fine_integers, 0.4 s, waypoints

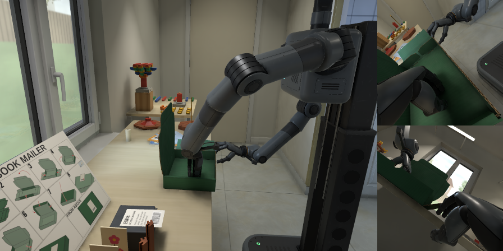R 382 -226 695, 84 13 -53, 52 9 85, 38, tips 17 19 123, 26 71 124, 6 76 125, -15 75 121. L 479 50 722, 1 19 -98, 1 98 19, 21, tips 17 -28 124, 25 -66 124, 6 -65 124, -14 -65 121. Base. Camera 466 1025 1242, 5 -96 -29, -100 -6 1
38213,-22643,69510,14936,17489,9667,3839,1704,1856,12321,2573,7094,12401,560,7596,12492,-1511,7519,12102,47931,5002,72194,103,31195,2956,2055,1670,-2831,12369,2520,-6550,12432,560,-6520,12444,-1420,-6516,12094,0,0,0

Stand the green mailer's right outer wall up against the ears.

39279,-22022,71517,13550,20919,9833,4094,1713,1849,12323,2673,7794,12501,560,7496,12392,-1537,7500,12099,47623,5412,70897,178,31169,3267,2993,1678,-2809,12372,2704,-8306,12732,560,-6529,12441,-1385,-6484,12019,-2,0,1
